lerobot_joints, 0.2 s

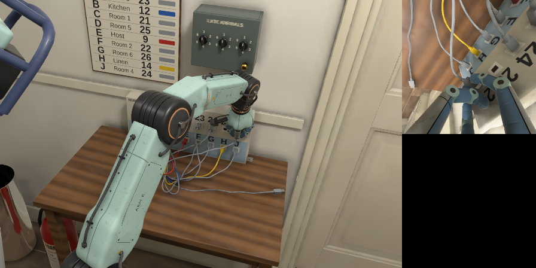R joints 23 22 70 16 58 -33, 608 -202 144, 34 2 -94, 94 8 34, 19, tips 0 26 111, 13 4 143, -13 3 143. Torso joints 83. Base. Camera -409 -289 843, 80 17 -57, 24 -97 6
{"j1.pos": 23.3, "j2.pos": 22.5, "j3.pos": 70.4, "j4.pos": 16.1, "j5.pos": 57.6, "j6.pos": -33.2, "grip.pos": 13, "thumb_x.pos": 0.0, "thumb_y.pos": 25.7, "thumb_z.pos": 111.2, "index_x.pos": 12.6, "index_y.pos": 3.6, "index_z.pos": 143.2, "middle_x.pos": -12.8, "middle_y.pos": 2.6, "middle_z.pos": 142.5, "t1.pos": 83.3, "forward.pos": 0.0, "left.pos": 0.0, "turn_left.pos": 0.0}

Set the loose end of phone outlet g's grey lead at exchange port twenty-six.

{"j1.pos": 23.0, "j2.pos": 23.4, "j3.pos": 68.7, "j4.pos": 15.9, "j5.pos": 58.3, "j6.pos": -32.7, "grip.pos": 3, "thumb_x.pos": 0.0, "thumb_y.pos": 25.8, "thumb_z.pos": 111.1, "index_x.pos": -2.0, "index_y.pos": 1.0, "index_z.pos": 135.9, "middle_x.pos": 1.9, "middle_y.pos": 1.9, "middle_z.pos": 135.4, "t1.pos": 83.3, "forward.pos": 0.2, "left.pos": 0.0, "turn_left.pos": 0.0}
